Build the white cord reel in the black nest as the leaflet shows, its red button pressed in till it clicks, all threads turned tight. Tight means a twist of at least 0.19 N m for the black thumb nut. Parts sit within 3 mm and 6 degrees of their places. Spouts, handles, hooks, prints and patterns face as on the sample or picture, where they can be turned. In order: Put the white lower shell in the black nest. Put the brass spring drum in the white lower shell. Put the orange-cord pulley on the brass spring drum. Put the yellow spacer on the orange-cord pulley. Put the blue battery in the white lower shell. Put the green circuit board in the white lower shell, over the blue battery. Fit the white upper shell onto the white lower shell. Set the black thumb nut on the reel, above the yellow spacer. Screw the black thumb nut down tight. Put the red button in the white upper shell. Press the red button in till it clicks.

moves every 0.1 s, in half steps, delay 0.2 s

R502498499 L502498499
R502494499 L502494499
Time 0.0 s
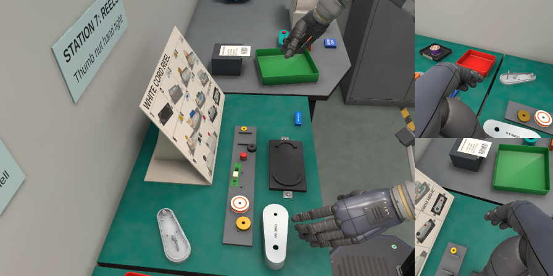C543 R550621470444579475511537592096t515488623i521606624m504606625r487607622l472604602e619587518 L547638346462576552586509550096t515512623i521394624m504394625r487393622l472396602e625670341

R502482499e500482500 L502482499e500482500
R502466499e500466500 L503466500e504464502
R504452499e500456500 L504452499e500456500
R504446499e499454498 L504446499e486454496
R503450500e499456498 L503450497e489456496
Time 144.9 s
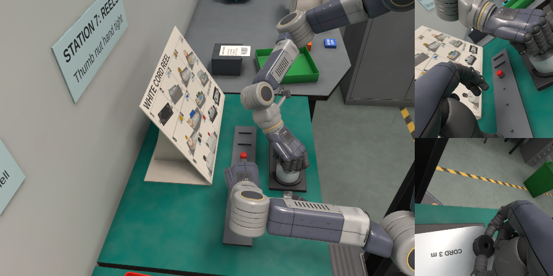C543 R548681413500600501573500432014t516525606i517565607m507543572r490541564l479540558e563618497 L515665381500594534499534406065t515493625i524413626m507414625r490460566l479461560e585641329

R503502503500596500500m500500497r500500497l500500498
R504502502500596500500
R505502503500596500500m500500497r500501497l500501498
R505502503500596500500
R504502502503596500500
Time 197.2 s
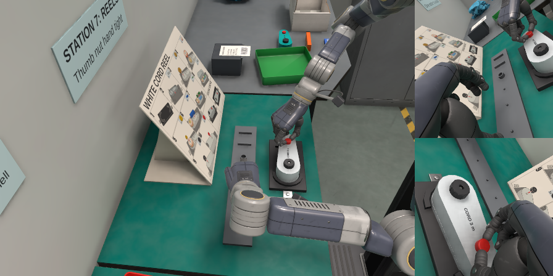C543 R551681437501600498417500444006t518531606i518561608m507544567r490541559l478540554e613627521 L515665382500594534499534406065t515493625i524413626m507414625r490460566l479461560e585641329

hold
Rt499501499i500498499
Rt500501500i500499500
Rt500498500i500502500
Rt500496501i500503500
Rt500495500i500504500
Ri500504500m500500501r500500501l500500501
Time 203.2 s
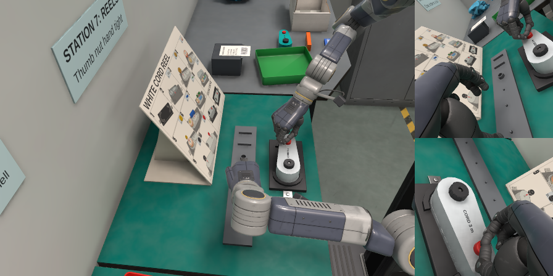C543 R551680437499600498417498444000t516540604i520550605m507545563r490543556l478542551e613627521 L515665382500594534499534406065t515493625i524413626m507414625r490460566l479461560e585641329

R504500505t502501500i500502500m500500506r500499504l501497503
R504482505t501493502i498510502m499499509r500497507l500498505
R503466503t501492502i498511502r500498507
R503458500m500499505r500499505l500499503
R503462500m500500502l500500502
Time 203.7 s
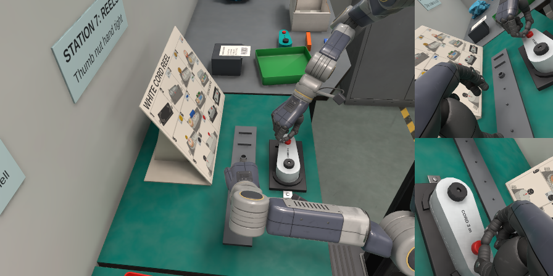C543 R551678438500600500417500444000t517537605i519556607m506544571r490541561l478540555e612627521 L515665382500594534499534406065t515493625i524413626m507414625r490460566l479461560e585641329

R503472500m500500502r500500502
R502482499m500500501l501500502
R502492499l501500502
hold
Rl500500501
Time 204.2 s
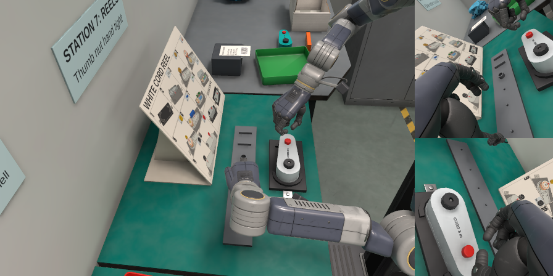C543 R551670438500600500417500444005t517533606i518561608m506543574r490540566l479539558e610626522 L515665382500594534499534406065t515493625i524413626m507414625r490460566l479461560e585641329

hold
Rt500496500i499504500
R501496502
R499492506i500503500
R499486508i500501500
R499482514
R495476519
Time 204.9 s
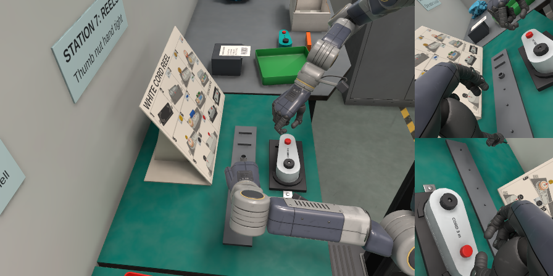C543 R551669438500600500417500444010t517529606i517565608m506543574r490540566l479539560e610626522 L515665382500594534499534406065t515493625i524413626m507414625r490460566l479461560e585641329

R492474525t500496500i500504500
R490474529500498500500t499488501i499512500
R490476532500496500500t498487502i498513501
R491480533500496500500
R491484533500496500500
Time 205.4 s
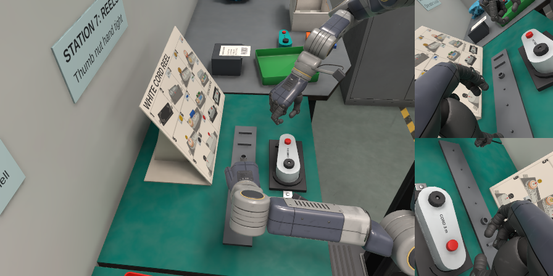C543 R549663444500600500417500444018t517524607i517570608m506543574r490540566l479539560e610620526 L515665382500594534499534406065t515493625i524413626m507414625r490460566l479461560e585641329

R489486534500496500500
R489488534500496500500
R489488534501496502500
R489488534501496502500
R488488533500496500500
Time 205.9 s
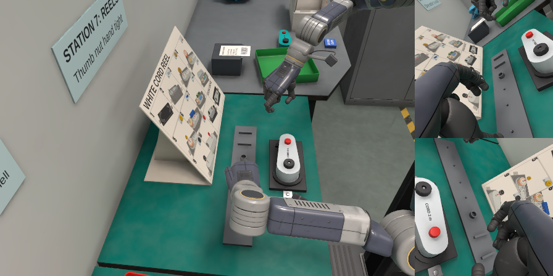C543 R545659453500600500420500441031t515515608i516579609m506543574r490540566l479539560e613611532 L515665382500594534499534406065t515493625i524413626m507414625r490460566l479461560e585641329

R490488532500496500500
R492490525
R495492519500498500500
R497494513
R499496508
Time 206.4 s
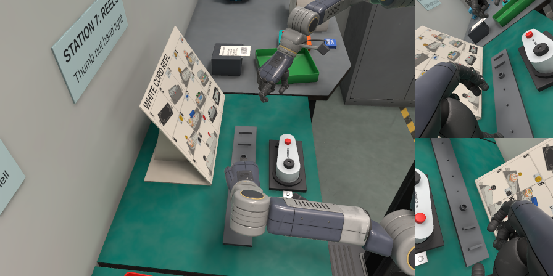C543 R542656462500600500422500438031t515515608i516579609m506543574r490540566l479539560e615603536 L515665382500594534499534406065t515493625i524413626m507414625r490460566l479461560e585641329

hold
hold
R502500499
hold
hold
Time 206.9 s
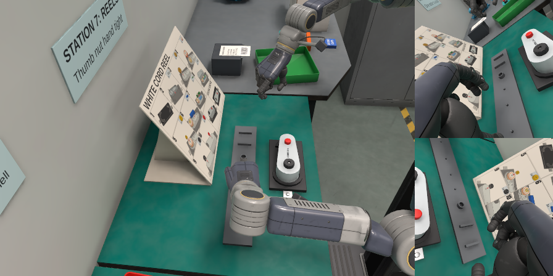C543 R541655464500600500422500438031t515515608i516579609m506543574r490540566l479539560e616602536 L515665382500594534499534406065t515493625i524413626m507414625r490460566l479461560e585641329

hold
hold
hold
hold
hold
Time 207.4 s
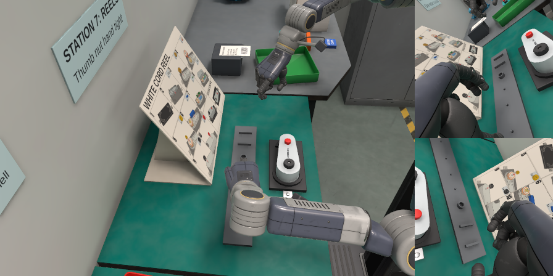C543 R541655464500600500422500438031t515515608i516579609m506543574r490540566l479539560e616602536 L515665382500594534499534406065t515493625i524413626m507414625r490460566l479461560e585641329

done
